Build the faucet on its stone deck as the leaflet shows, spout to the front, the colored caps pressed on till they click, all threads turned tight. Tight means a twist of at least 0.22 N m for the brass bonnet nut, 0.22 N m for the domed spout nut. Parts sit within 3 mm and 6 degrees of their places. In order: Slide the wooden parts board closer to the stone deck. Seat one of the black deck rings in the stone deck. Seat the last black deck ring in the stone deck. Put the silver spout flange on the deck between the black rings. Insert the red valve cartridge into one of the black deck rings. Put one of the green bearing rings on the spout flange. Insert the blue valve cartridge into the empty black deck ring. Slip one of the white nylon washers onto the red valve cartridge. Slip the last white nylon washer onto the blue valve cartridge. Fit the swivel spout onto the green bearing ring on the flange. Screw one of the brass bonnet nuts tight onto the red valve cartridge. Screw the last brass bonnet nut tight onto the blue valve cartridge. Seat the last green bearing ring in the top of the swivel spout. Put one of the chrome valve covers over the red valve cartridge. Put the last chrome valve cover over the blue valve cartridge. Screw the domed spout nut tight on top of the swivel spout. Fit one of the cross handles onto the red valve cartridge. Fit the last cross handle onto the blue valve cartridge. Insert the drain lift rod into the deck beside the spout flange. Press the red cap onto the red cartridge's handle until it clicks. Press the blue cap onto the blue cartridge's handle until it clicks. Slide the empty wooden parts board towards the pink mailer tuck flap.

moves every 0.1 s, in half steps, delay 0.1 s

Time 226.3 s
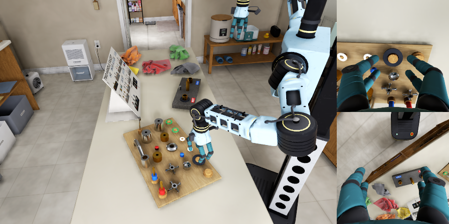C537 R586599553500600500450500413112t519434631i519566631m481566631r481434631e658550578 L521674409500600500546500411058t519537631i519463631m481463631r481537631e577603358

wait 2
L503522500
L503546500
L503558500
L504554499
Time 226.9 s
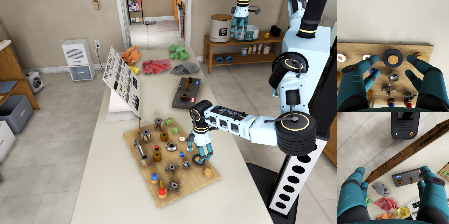C537 R586599553500600500450500413112t519434631i519566631m481566631r481434631e658550578 L521677409500600500546500411058t519537631i519463631m481463631r481537631e576602358

L503534500
L504518499
hold
Lt500495500i500505500m500505500r500495500
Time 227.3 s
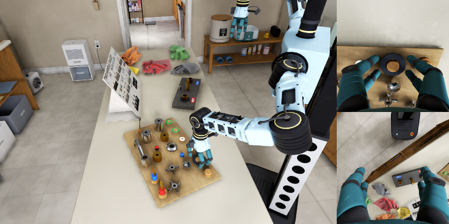C537 R586599553500600500450500413112t519434631i519566631m481566631r481434631e658550578 L521684409500600500546500411058t519537631i519463631m481463631r481537631e573602359

hold
Lt500495500i500505500m500505500r500495500
Lt500495500i500505500m500505500r500495500
Lt500495500i500505500m500505500r500495500
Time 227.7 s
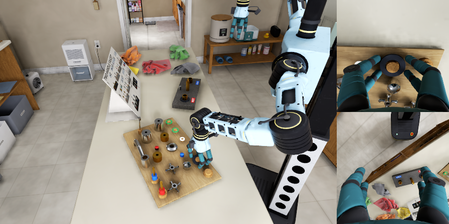C537 R586599553500600500450500413112t519434631i519566631m481566631r481434631e658550578 L522684409500600500546500411049t519532631i519467631m481467631r481533631e573602359

Lt500495500i500505500m500505500r500495500
Lt500495500i500505500m500505500r500495500
Lt500495500i500500501m500505500r500499500
Lt500498499i500503499m500503499r500497499
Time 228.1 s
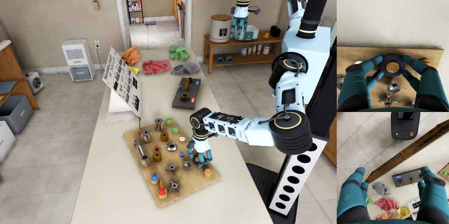C537 R586599553500600500450500413112t519434631i519566631m481566631r481434631e658550578 L522684409500600500546500411040t519527631i519471631m481472631r481529631e573602359

Lt500496499i500509498m500508498r500492498
L501496502t500495498i500511497m500509497r500491498
L501484502t500495499m500509498e504506499
L501466502i500509498e509506498
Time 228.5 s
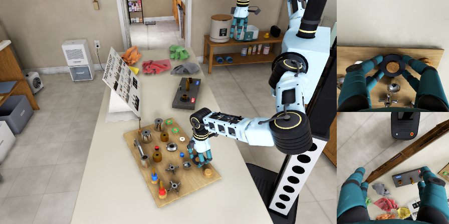C537 R586599553500600500450500413112t519434631i519566631m481566631r481434631e658550578 L522684409500600500546500411039t519527631i519472631m481473631r481528631e573602359

L501448507e515510496
L500438518i500508499
L497440552500498500500
L494450586
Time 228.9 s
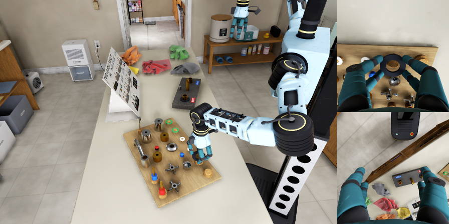C537 R586599553500600500450500413112t519434631i519566631m481566631r481434631e658550577 L521677410500600500546500411038t519527631i519472631m481473631r481528631e575603359

L487460618500496500500
L487468637500496500500
L486472645500496500500
L489472648500496500500
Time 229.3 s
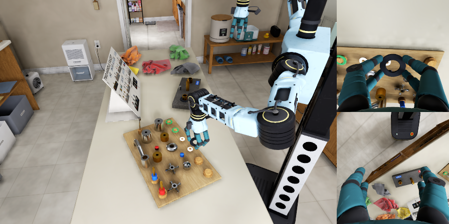C537 R586599553500600500450500413112t519434631i519566631m481566631r481434631e658550578 L519670425500600500548500412039t519527631i519472631m481473631r481528631e562600364

L487474649
L487474649503494500500
L485474651
L485474651503494500500e420468632
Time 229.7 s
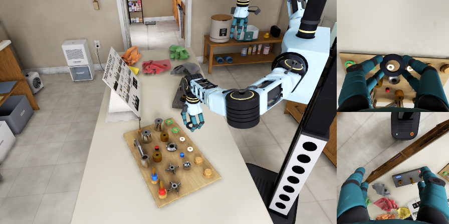C537 R586599553500600500450500413112t519434631i519566631m481566631r481434631e658550577 L517666448500600499550499413039t519527631i519472631m481473631r481528631e544594379

L487474652
L485474651501494502500
L487472649
L487472649501494502500
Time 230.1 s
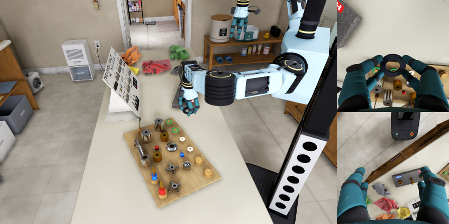C537 R586599553500600500450500413112t519434631i519566631m481566631r481434631e658551577 L514663472500600499552499415039t519527631i519472631m481473631r481528631e532589400

L487474649e482492643
L485474651503496500500e494492646
L486474648504496502500
L486474642504496502500
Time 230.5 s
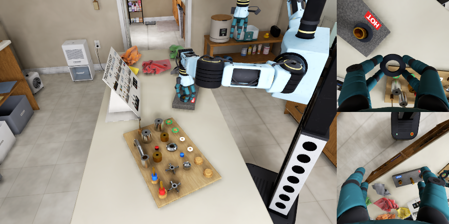C537 R586599553500600500450500413112t519434631i519566631m481566631r481434631e658551577 L512659492500600499554499416039t519527631i519472631m481473631r481528631e528588423

L488478620503496503500
L492484593
L494490555501498502500
L496494527
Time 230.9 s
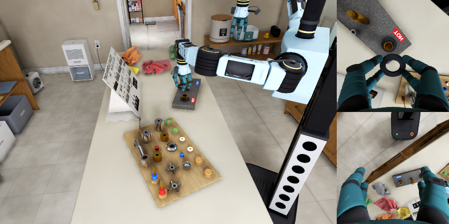C537 R586599554500600500450500413112t519434631i519566631m481566631r481434631e658551577 L509655516501600499556499417039t519527631i519472631m481473631r481528631e530589443

hold
hold
hold
hold
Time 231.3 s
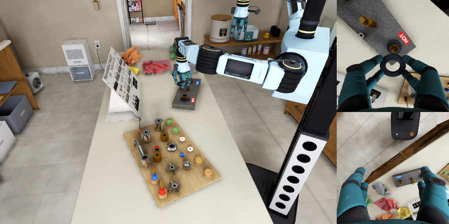C537 R586599554500600500450500413112t519434631i519566631m481566631r481434631e659551577 L509654519500600499557499418039t519527631i519472631m481473631r481528631e531589447

hold
hold
L499500496
hold
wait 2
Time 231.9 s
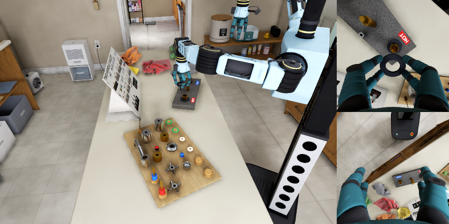C537 R586599554500600500450500413112t519434631i519566631m481566631r481434631e659551577 L508655519500600500557500418039t519527631i519472631m481473631r481528631e531589447

hold
B502498495
B506492481
B511485464
B514480455
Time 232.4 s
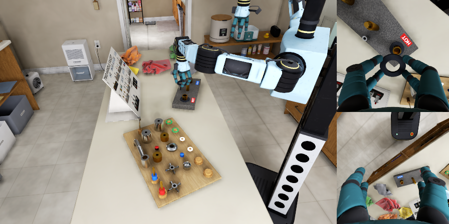C537 R587598555500600500448500414112t519434631i519566631m481566631r481434631e660551579 L509654522500600500555500416039t519527631i519472631m481473631r481528631e531589450

B513482460
B509489475
B505494485
B508492479
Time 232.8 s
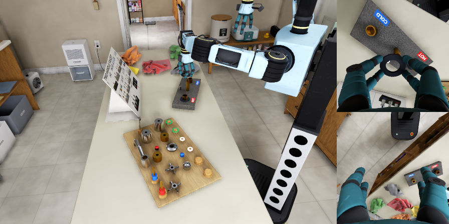C537 R598599573500600499439499421112t519434631i519566631m481566631r481434631e672551584 L516655548500600499545499411039t519527631i519472631m481473631r481528631e529589471

B513487465
B517483456
L504504517 B515484461
B510490477
